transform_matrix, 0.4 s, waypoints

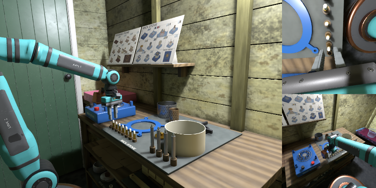R 456 17 84, 0 0 -100, -98 -17 0, 26. Camera 25 -885 391, 56 81 -18, 82 -58 -4
matrix: 0.175 -0.985 0.003 0.456 -0.985 -0.175 0.001 0.017 0.000 -0.003 -1.000 0.084; gripper: 0.026

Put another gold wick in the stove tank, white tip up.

matrix: 0.174 -0.985 0.002 0.456 -0.985 -0.174 0.001 0.017 -0.001 -0.002 -1.000 0.048
